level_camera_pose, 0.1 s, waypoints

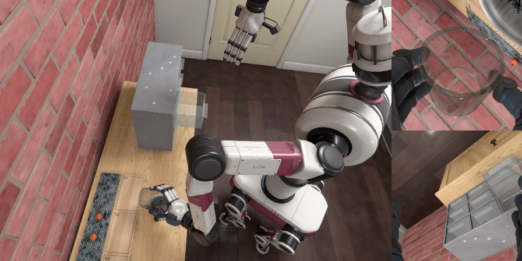R 215 539 702, 0 100 0, -59 0 -81, 126, tips 0 -75 145, 23 74 147, 0 74 147, -23 74 147. L -71 920 288, -82 23 53, -29 63 -72, 64, tips 0 43 145, 23 -36 146, 0 -38 147, -23 -38 147. Camera 1040, 8 84 54, 100 -9 0
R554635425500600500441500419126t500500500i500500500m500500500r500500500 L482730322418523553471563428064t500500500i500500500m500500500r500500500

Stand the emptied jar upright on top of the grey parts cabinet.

L482720330419526553487580441050t500464490i500519496m500522496r500522496
